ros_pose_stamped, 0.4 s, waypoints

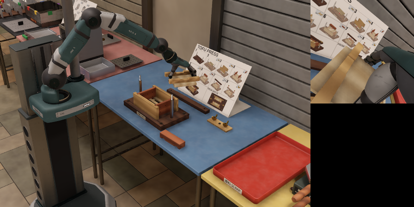R 325 585 1045, -1 4 -100, 46 89 3, 96, tips 15 -17 120, 21 111 122, 5 110 124. Base. Camera 1645 -672 1965, -67 54 -51, 63 77 -1
pose: {position: {x: 0.3252, y: 0.5851, z: 1.0448}, orientation: {x: -0.238, y: -0.971, z: -0.018, w: 0.007}}
gripper: {position: 0.0960}
thumb: {thumb_x: 0.0148, thumb_y: -0.0172, thumb_z: 0.1199}
index: {index_x: 0.0214, index_y: 0.1107, index_z: 0.1220}
middle: {middle_x: 0.0048, middle_y: 0.1100, middle_z: 0.1238}
base: {forward: 0.0000, left: 0.0000, turn_left: 0.000}

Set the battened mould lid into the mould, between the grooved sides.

pose: {position: {x: 0.2881, y: 0.5867, z: 1.0527}, orientation: {x: -0.215, y: -0.976, z: -0.016, w: 0.012}}
thumb: {thumb_x: 0.0134, thumb_y: -0.0094, thumb_z: 0.1217}
index: {index_x: 0.0208, index_y: 0.0997, index_z: 0.1253}
middle: {middle_x: 0.0051, middle_y: 0.1022, middle_z: 0.1249}
base: {forward: 0.0001, left: 0.0000, turn_left: 0.001}
